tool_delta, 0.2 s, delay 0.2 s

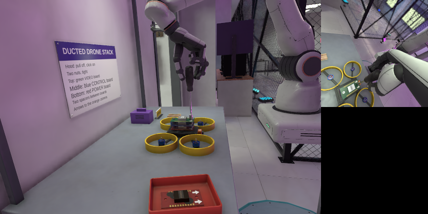R 120 77 814, -1 100 -2, 95 1 33, 46, tips 21 33 176, 34 101 178, 9 100 178, -14 57 90, -31 56 80. Base. Camera 1215, -2 25 97, 100 8 0

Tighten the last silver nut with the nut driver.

R499500499498501403501t499500500i500500500m500500500r500500503l501500503 B500500500
